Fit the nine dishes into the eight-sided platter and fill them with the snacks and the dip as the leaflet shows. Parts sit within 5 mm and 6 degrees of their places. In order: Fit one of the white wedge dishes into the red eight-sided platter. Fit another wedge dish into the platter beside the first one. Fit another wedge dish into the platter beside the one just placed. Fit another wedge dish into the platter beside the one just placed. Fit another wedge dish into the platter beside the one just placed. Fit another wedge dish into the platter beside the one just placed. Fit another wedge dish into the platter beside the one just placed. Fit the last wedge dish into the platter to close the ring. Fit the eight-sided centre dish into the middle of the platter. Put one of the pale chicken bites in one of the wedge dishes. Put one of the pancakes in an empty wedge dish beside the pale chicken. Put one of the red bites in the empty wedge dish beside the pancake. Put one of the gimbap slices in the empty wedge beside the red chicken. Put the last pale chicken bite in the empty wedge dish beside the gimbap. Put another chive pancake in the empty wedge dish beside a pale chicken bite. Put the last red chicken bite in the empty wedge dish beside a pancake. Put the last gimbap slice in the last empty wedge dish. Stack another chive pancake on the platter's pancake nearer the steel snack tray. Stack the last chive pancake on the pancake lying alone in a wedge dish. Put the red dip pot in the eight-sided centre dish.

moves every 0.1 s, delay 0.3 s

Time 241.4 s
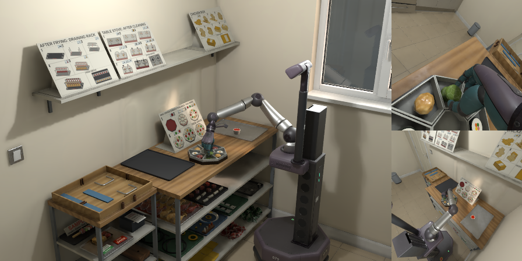C522 R521832983501600500471501404021t515522624i515572625m507544566r490542559l479540554e604758999

hold
hold
hold
R502499501
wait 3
R500506502500501501500
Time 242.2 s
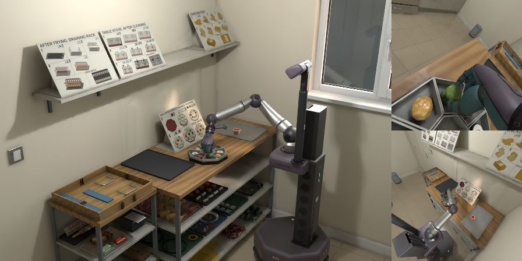C522 R520833981500600500473500404020t515522624i515572625m507544566r490542559l479540554e603759999

R498512503500503501500
R498516503
R499514502
R501509501500501500500
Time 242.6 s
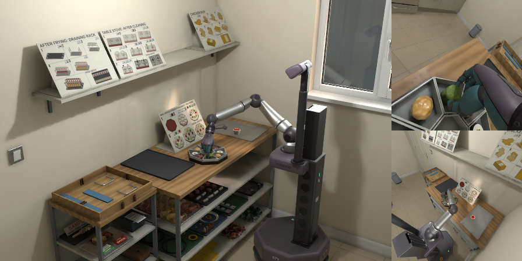C522 R520834982500600500472500404020t515522624i515572625m507544566r490542559l479540554e603759999

hold
R501501500
hold
hold
